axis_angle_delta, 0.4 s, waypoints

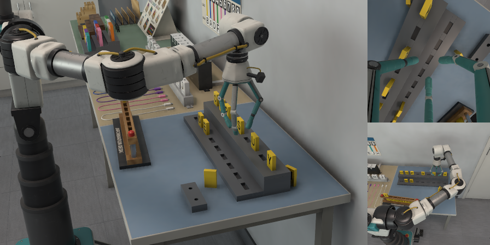R 603 -366 158, -1 0 -100, -100 1 1, 46, tips 0 -30 199, 25 15 199, -26 14 200. Base. Camera 140 -1666 813, 21 89 -42, 97 -25 -6

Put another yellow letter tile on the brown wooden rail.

position: 5.9 -9.9 -3.0; rotation: -0.37 0.01 0.93 0.8; gripper: 4.6; thumb: 0.0 0.0 0.0; index: 0.0 -0.1 0.0; middle: 0.0 0.0 0.0
base: 0.0 0.0 0.0
